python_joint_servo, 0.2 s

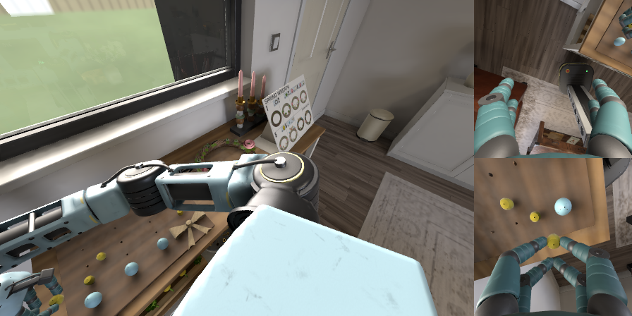R joints 73 -5 -76 61 -113 95 104, 494 75 88, 0 0 -100, -76 65 0, 16, tips 19 -15 131, 19 17 131, -19 6 131, -19 -5 131. L joints 119 81 -92 126 -70 108 -41, 346 307 282, 0 0 -100, 0 -100 0, 112, tips 19 66 131, 19 -66 131, -19 -66 131, -19 66 131. Torso joints 698. Base. Head -67 45. Camera 85 -72 581, 27 -65 -71, -92 -39 0
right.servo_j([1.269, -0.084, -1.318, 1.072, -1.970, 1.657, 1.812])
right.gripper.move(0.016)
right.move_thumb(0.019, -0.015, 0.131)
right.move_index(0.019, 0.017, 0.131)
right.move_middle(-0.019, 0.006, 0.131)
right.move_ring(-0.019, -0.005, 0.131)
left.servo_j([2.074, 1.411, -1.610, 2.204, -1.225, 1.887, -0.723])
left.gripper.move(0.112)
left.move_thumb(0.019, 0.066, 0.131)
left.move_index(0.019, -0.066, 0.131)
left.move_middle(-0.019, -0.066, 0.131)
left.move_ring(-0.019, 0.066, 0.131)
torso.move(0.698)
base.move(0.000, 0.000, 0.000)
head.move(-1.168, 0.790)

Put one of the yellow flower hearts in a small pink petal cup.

right.servo_j([1.269, -0.079, -1.318, 1.078, -1.969, 1.658, 1.812])
right.gripper.move(0.001)
right.move_thumb(0.019, -0.008, 0.129)
right.move_index(0.019, 0.005, 0.127)
right.move_middle(-0.019, -0.004, 0.125)
right.move_ring(-0.019, 0.006, 0.126)
